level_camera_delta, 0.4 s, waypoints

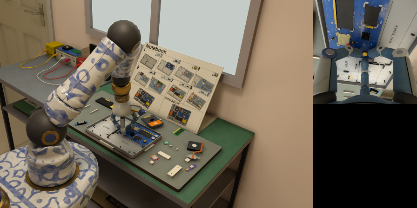R -84 776 1100, 7 100 -1, -85 6 -53, 16, tips 0 -16 133, 14 8 132, -14 8 133. Base. Camera 812, 3 50 86, 100 -7 0

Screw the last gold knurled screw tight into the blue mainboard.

R500502500495425500501t500500500i501500500m500500500 B500500500
